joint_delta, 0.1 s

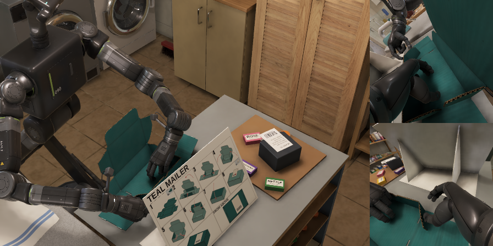R joints 41 46 -34 81 88 -48 21, 576 -228 910, -1 73 -68, 100 1 0, 41, tips 15 17 123, 24 72 126, 6 72 126, -10 40 66, -21 39 60. L joints 65 5 -56 55 84 -79 -55, 518 -50 878, -9 -1 -100, 8 100 -2, 55, tips 16 -12 124, 23 -82 125, 6 -83 125, -10 -40 66, -21 -39 60. Torso joints 303. Base. Camera 1258 -1154 2279, -37 66 -66, 88 48 -1

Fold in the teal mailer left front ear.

R486498482558425539608501t500499501i500500500m500500500r500500500l500500500 L494493493481496503492508t500500501i500500500m499484502r500500500l500500500 B500500500
